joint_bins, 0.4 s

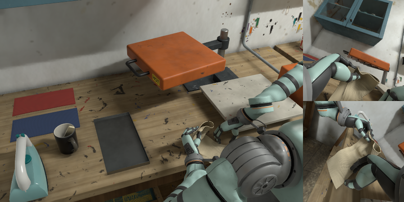R joints 87 34 -102 110 -147 39 -134, 375 48 34, -1 1 -100, 42 91 1, 30, tips 13 18 104, 18 61 105, 4 61 105. L joints 2 52 -48 122 79 54 -12, 396 164 108, 66 -74 -10, -69 -56 -46, 0, tips 13 -32 105, 18 -44 106, 3 -44 106. Torso joints 298. Camera -271 556 832, 75 -24 -61, -32 -95 -1

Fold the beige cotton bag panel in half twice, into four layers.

117 125 138 140 82 183 169 96 128 128 128 128 128 128 128 128 128 128 128 128 127 127 128 129 0 128 128 128 128 128 128 128 128 128 129
